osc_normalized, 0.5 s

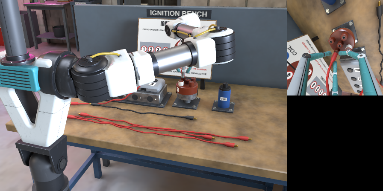R 727 -286 157, 39 17 -91, -61 78 -12, 32, tips 0 -21 200, 18 10 200, -22 13 200. Base. Camera -615 -610 699, 84 34 -43, 36 -93 -4

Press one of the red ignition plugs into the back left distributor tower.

[-0.015, -0.004, 0.031, 0.000, 0.000, 0.000, 0.65, 0.000, 0.000, 0.000, 0.000, 0.000, 0.000, 0.024, -0.002, 0.000, 0.000, 0.000, 0.000]
